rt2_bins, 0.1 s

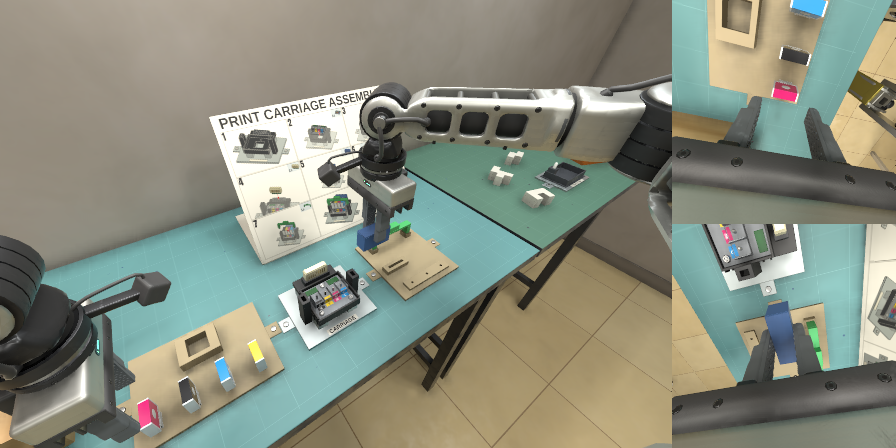R 462 -206 114, 0 -1 -100, 97 26 0, 22. L 300 170 90, 0 0 -100, -96 -27 0, 50. Base. Camera 121 -26 450, 73 -23 -65, -30 -95 0

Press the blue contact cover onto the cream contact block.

0 126 146 129 128 128 128 255 128 128 128 128 128 128 139 128 128 128
